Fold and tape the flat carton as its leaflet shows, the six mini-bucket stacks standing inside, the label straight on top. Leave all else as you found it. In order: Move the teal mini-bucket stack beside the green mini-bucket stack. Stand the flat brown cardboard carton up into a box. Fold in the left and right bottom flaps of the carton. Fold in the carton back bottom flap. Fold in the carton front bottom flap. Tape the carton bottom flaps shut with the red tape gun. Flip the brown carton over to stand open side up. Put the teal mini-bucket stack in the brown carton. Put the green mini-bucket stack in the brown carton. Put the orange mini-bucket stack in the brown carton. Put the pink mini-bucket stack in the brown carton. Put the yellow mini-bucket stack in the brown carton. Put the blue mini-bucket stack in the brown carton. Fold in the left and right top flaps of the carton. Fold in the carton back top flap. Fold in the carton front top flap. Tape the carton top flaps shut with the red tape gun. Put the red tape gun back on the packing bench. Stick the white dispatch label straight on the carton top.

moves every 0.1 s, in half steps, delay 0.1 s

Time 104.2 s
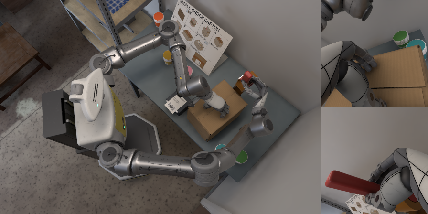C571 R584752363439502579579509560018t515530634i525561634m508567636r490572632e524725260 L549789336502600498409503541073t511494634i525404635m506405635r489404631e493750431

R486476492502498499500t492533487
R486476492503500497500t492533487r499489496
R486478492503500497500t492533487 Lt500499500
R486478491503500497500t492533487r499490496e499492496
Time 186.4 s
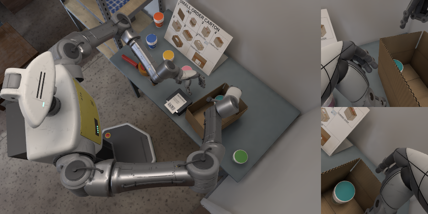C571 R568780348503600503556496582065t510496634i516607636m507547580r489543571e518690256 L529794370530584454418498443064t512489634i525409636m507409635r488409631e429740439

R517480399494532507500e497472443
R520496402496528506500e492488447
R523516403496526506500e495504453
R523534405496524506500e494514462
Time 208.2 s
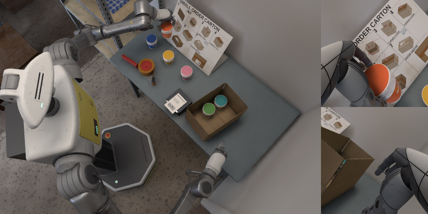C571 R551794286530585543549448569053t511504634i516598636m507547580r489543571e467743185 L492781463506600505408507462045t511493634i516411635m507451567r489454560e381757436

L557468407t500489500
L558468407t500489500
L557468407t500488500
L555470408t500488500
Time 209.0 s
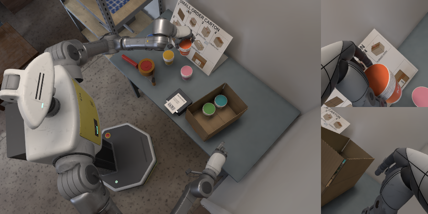C571 R551794285530585543549448569053t511504634i516598636m507547580r489543571e467743185 L517769424506600504408507462045t511493634i516411635m507451567r489454560e411762427

L555470410t500489500
L553470411t500489500
L555470410t500489500
L555472410t500488500
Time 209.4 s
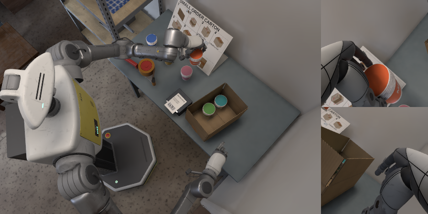C571 R551794285530585543549448569053t511504634i516598636m507547580r489543571e467743185 L530763405506600504408507462046t511493634i516411635m507451567r489454560e429761418

L555474410499502498500t500488500
L555484410499508498500t500488500
L556498412500514500500t500489500e558478456
L557510414500518500500t500489500e549480460
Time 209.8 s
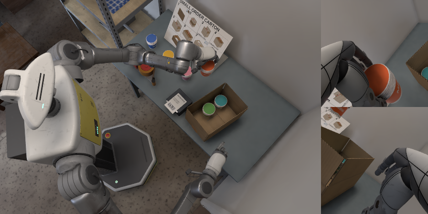C571 R551794285530585543549448569053t511504634i516598636m507547580r489543571e467743185 L543759385506600504406507465045t512493634i516411635m507451567r489454560e446758406

L558518416499520498500t500489500e544484457
L557522414499522496500t500488500e540484454
L557522414499522498500t500488500
L557520414497522499500t500488500
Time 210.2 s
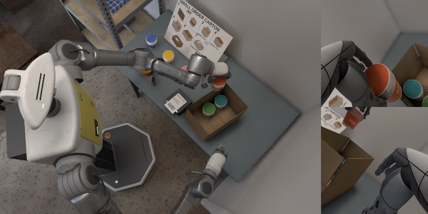C571 R551794285530585543549448569053t511504634i516598636m507547580r489543571e467743185 L556763366506600503402507480045t511493634i516411635m507451567r489454560e456754397

L555520415497522497500t500489500e541468463
L544516431499518496500t500489500e536464482
L530512454499514498500t500489500e527472487
L513506478t500488500
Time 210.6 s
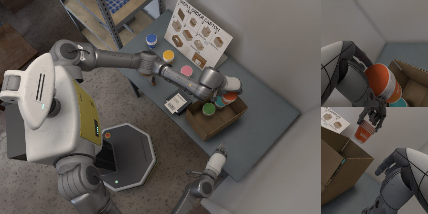C571 R551794285530585543549448569053t511504634i516598636m507547580r489543571e466743185 L568768350506600503400506494046t511493634i516411635m507451567r489454560e465747389

L502500495t500488500
Lt500488500
Lt500489500
L499502503t500489500
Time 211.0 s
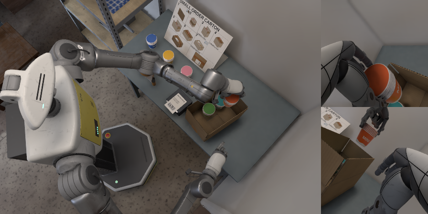C571 R551794285530585543549448569053t511504634i516598636m507547580r489543571e467743185 L569768348507600502400507496045t511493634i516411635m507451567r489454560e466746388

L504518499t500489499e504492505
L509538495t500488500e507490506
L516562492t500488500e505498490
L522582490t500489500e503506469
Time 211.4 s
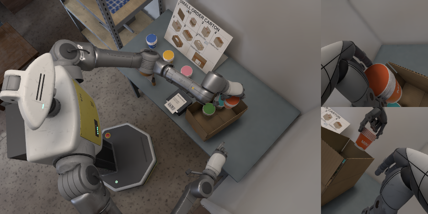C571 R551794285530585543549448569053t511504634i516598636m507547580r489543571e467743185 L571774347507600502400507496045t512493634i516411635m507451567r489454560e467745389

L521592488t500489500e500512461
L516592492t500489500e498514460
L509590496t500489500e496514461
L506584498t500488500e496512463
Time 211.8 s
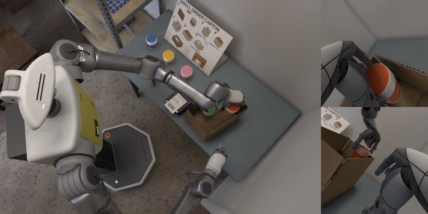C571 R551794285530585543549448569053t511504634i516598636m507547580r489543571e467743185 L576794344506600502400506496045t511493634i516411635m507451567r489454560e467747382

L500580500t500488500e497512465
L496574501t500488500e496510463
L496568501t500489499e498506462
L496564500t500489499e502502461
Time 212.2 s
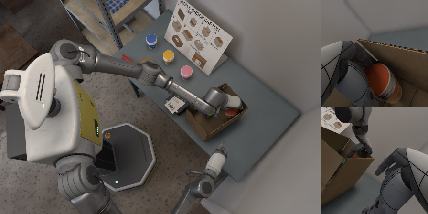C571 R551794285530585543549448569053t511504634i516598636m507547580r489543571e467743185 L577811344506600502400506496045t511493634i516411635m507451567r489454560e466749375

L496550500t500489499e503500463
L494534502t500489500e503496469
L494524502499500498500t500489500
L496514501t500491500i501508500
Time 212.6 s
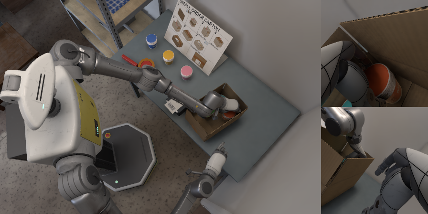C571 R551794285530585543549448569053t511504634i516598636m507547580r489543571e467743185 L577821344507600502400507496046t512493634i516411635m507451567r489454560e466750369

L496506501t500497500i500503500
Lt500501500i500499500
hold
Lt500501500i500499500
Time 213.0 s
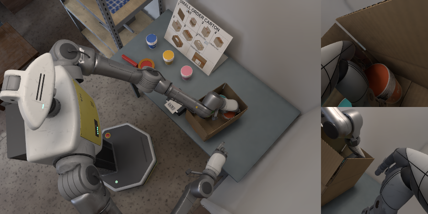C571 R551794285530585543549448569053t511504634i516598636m507547580r489543571e467743185 L577823344507600502400507496048t511494634i516409635m507451567r489454560e466750367

Li500499500
Lt500503500i500497500
Lt499505500i500493500m500501504r500501503
Lm500502507r500501506
Lt500502500m500502508r500501507
Lt500499500m500501508r500501506
Lt501497500m500500506r500501505
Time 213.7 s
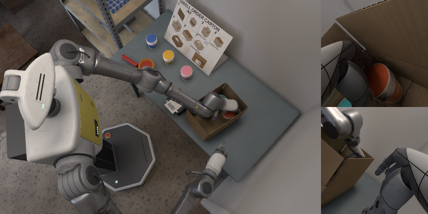C571 R551794285530585543549448569053t511504634i516598636m507547580r489543571e467743185 L577823344507600502400507496056t510499634i516402635m507453574r489455565e466750367

Lr500501504
Lr500501503
Lm500500501
L496494501
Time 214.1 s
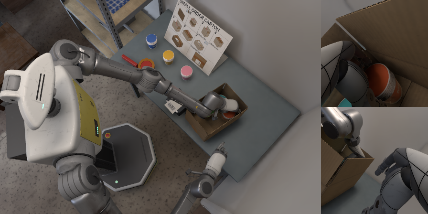C571 R551794285530585543549448569053t511504634i516598636m507547580r489543571e467743185 L577823344507600502400507496053t511496634i516402635m507453580r489456571e466750367

L496482501
L494468502
L494450500
L494434502
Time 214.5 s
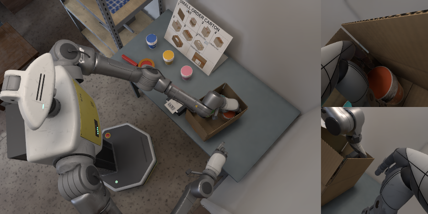C571 R551794285530585543549448569053t511504634i516598636m507547580r489543571e467743185 L576819344507600502400507496052t511496634i516402635m507453580r489457571e465750370

L494416502
L491404504
L489394504e513480538
L489396504e516474535
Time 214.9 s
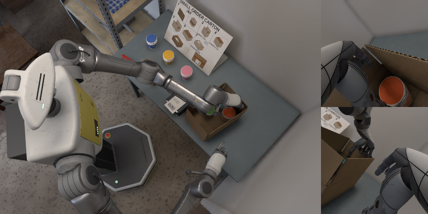C571 R551794285530585543549448569053t511504634i516598636m507547580r489543571e467743185 L575801344508600501400508496053t511496634i516402635m507453580r489457571e465750378

L491414504e517474521
L491436505t500501500i500499500e513480512
L486458518499496503500t499505500i500495500e504490516
L473472536499490503500t499508500i500492500e493502526
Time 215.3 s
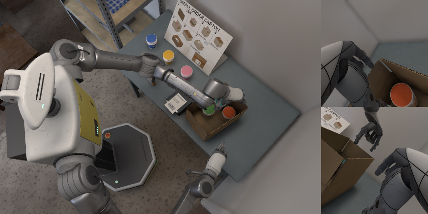C571 R551794285530585543549448569053t511504634i516598636m507547580r489543571e466743185 L574784346508600501400508495053t511497634i516401635m507453580r489457571e466747385

L460476556500484504500t499507500i500493500
L447472574498480505500
L443472580498480505500
L443480580498478507500
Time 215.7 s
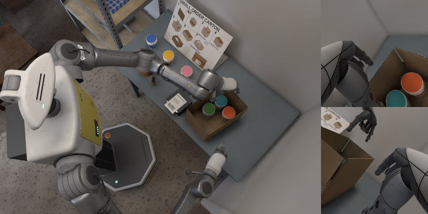C571 R551794285530585543549448569053t511504634i516598636m507547580r489543571e467743185 L565779358505600501402505483065t510504634i516393635m507453580r489457571e461749393

L445498579498480507500
L446516577500482506500
L445530579500484504500e453520544
L445538579500484504500e450520543
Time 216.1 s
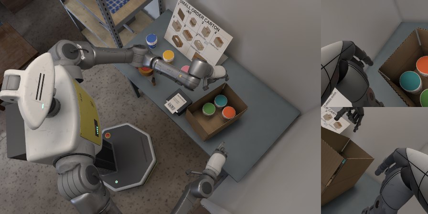C571 R551794285530585543549448569053t511504634i516598636m507547580r489543571e466743185 L553780374502600500405502469065t510504634i516393635m507453580r489457571e452754403

L445542579500484504500e448520537
L446544577498484505500
L445542575498484505500
L444544573500484504500
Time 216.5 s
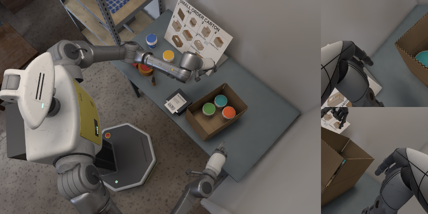C571 R551794285530585543549448569053t511504634i516598636m507547580r489543571e466743185 L541789391499600499409498458065t510504634i516393635m507453580r489457571e440759411

L442546572500484504500
L440546568500484504500
L436550561500484504500e440514523
L436550557499484503500
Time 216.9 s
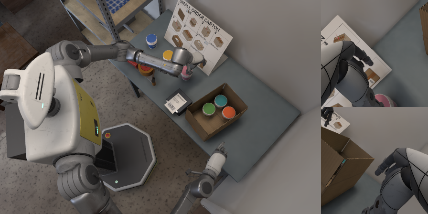C571 R551794285530585543549448569053t511504634i516598636m507547580r489543571e466743185 L529799405496600498415495448065t510504634i516393635m507453580r489457571e426763417

L447540546499486503500
L462528534499490503500
L479516517
hold
